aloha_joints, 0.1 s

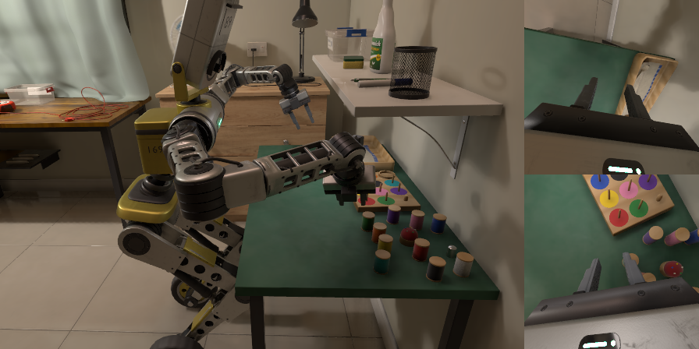R joints 106 75 -101 104 116 -65 -52, 458 -278 799, 26 52 -82, 95 -27 13, 40. L joints 132 76 -115 127 -91 79 -43, 408 294 830, 42 -3 -91, 90 -6 42, 49. Torso joints 175. Base. Camera 246 -1012 1212, -1 91 -42, 100 0 -3
[2.298, 1.325, -2.013, 2.223, -1.595, 1.381, -0.748, 0.45, 1.851, 1.314, -1.766, 1.815, 2.031, -1.131, -0.913, 0.36, 0.175, 0.000, 0.000, 0.000]

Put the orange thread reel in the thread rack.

[2.298, 1.324, -2.014, 2.223, -1.595, 1.381, -0.748, 0.45, 1.821, 1.273, -1.757, 1.673, 2.099, -1.193, -1.024, 0.36, 0.175, 0.000, 0.000, 0.000]
